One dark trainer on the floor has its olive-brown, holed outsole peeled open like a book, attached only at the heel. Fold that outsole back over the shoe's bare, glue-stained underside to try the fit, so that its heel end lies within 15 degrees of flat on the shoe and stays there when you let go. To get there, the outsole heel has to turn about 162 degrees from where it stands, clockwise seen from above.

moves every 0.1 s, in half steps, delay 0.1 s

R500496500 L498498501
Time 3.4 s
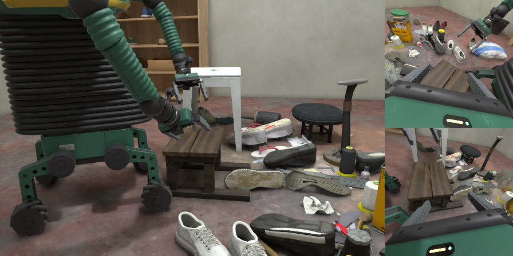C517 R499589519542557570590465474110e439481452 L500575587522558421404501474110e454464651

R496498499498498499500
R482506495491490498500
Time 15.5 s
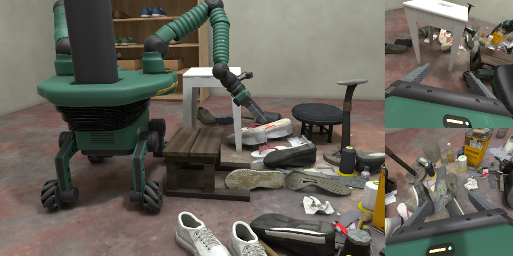C517 R574594571566575489483500401110e524477620 L421574700581558494492502400110e341471665

R498532499e496534499 Le509514479
R498530501e496532499 Le509514479
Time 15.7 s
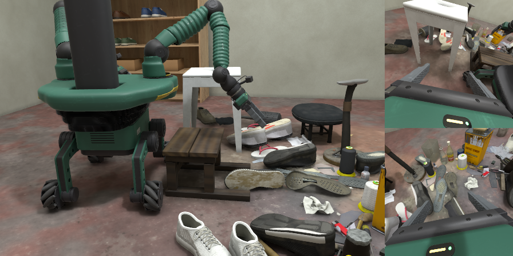C517 R574598571566575489483500401110e524481620 L421574700581558494492502400110e342473663

R500528500e498530501 Le508512483
R500524500e501528502 Le506512486
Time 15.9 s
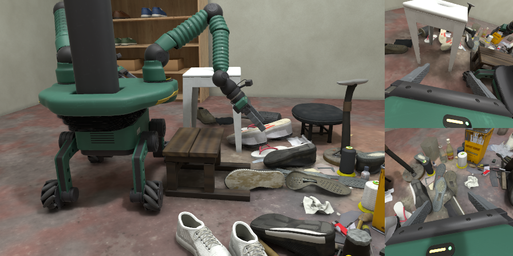C517 R574601571566575489483500401110e523484620 L421574700581558494492501400110e343474661

R500524500e501528502 Le504512486
R500522500e500526500 Le505512488
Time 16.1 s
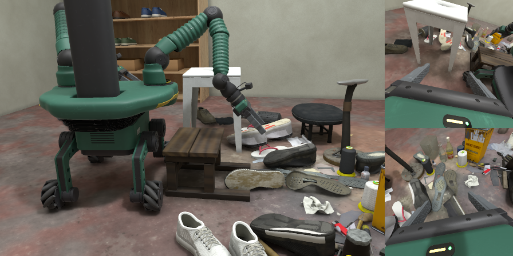C517 R574604571566575489483500401110e523487620 L421574700581558494492501400110e344475659

R500520500e500522500 Le505510488
R500516500e500520500 Le506508490
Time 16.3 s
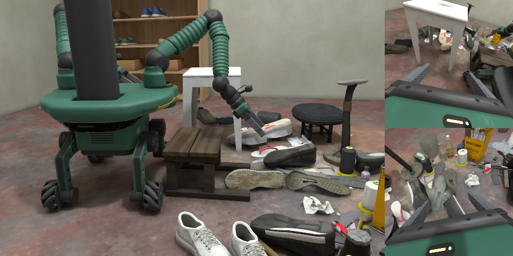C517 R574607571566575489483500401110e523490620 L421574700581558494492501400110e344476657

R500514500e500518500 L499500498e504510493
R500512500e500516500 Le502508493
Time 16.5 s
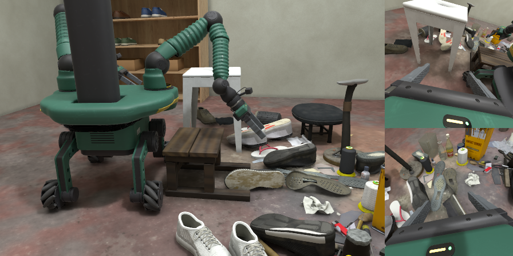C517 R574609571566575489483500401110e523492620 L421574700581558494492501400110e345477656

R499510498e500514500
R499508498e502512499
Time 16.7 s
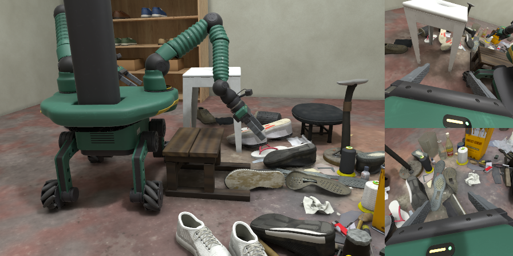C517 R574611571566575489483500401110e523494620 L421575700581558494492501400110e345478655

R500504500e500508500
R500502500 L498498501
